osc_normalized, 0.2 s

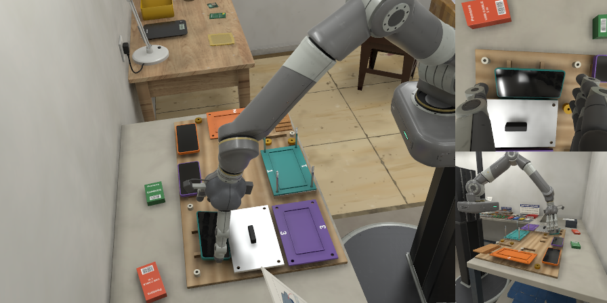R 667 249 65, 27 0 -96, 14 -99 4, 152, tips 0 -97 173, 30 95 175, 0 95 176, -30 95 175. Base. Camera 560 1025 966, 6 -76 -65, -100 -2 -7

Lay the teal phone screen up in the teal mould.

[0.014, 0.000, -0.069, 0.003, 0.013, 0.000, -1.00, 0.000, 0.000, 0.000, 0.000, 0.000, 0.000, 0.000, 0.000, 0.000, 0.000, 0.000, 0.000, 0.000, 0.000, 0.000]
